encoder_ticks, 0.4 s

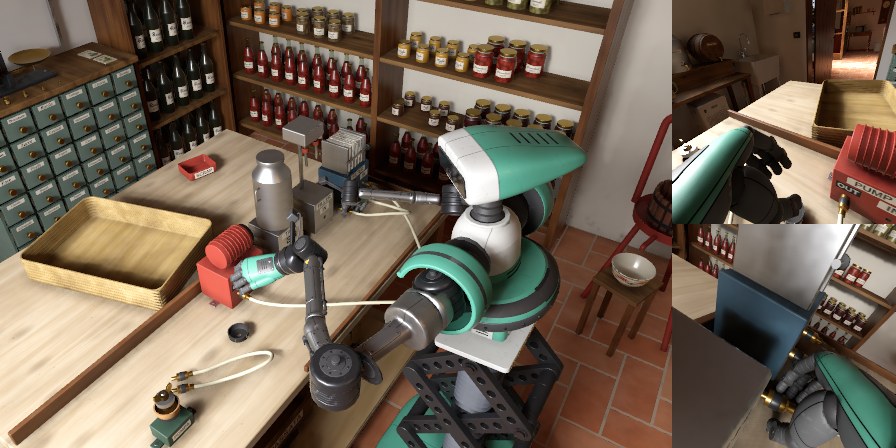R joints 52 30 -49 81 4 -100 113, 615 -291 18, 28 -6 -96, 16 -98 11, 32, tips 15 24 124, 21 70 126, 4 70 125, -12 71 122, -28 72 109. L joints 78 83 -68 134 38 -78 116, 509 302 218, 49 -23 -84, -60 -78 -14, 32, tips 15 -23 125, 21 -70 125, 4 -70 125, -12 -70 122, -27 -73 109. Torso joints 249. Base. Camera -259 1035 1192, 45 -65 -61, -82 -57 0
2640,2385,1495,2966,2097,912,3335,32,15,24,124,21,70,126,4,70,125,-12,71,122,-28,72,109,2931,2988,1278,3570,2484,1165,3367,32,15,-23,125,21,-70,125,4,-70,125,-12,-70,122,-27,-73,109,249,0,0,2048

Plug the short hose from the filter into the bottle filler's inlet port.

2637,2382,1490,2957,2090,918,3340,31,15,25,125,21,68,126,4,69,125,-12,69,122,-28,71,109,2932,2986,1278,3568,2484,1164,3367,32,15,-23,125,21,-70,125,4,-71,125,-12,-70,122,-27,-73,109,249,0,0,2048
